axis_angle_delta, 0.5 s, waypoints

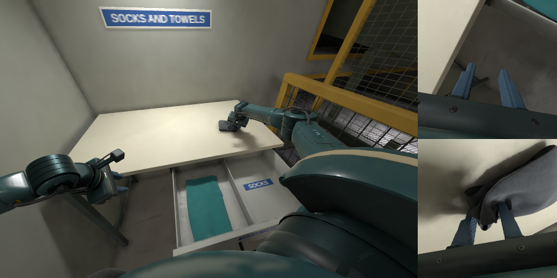R 608 -608 841, 43 -33 -84, 81 55 20, 35. L 489 32 915, 38 -31 -87, -91 0 -40, 38. Base. Head -35 38. Camera 99 -49 1315, 65 -45 -61, -57 -82 0

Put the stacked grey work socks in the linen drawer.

right position: 1.2 0.9 -0.2; rotation: 0.09 0.99 0.05 0.5; gripper: 0.9
left position: 0.1 -0.1 -0.1; rotation: 0.13 0.56 0.82 0.4
base: 0.0 0.0 0.0
head: 0.2 0.0
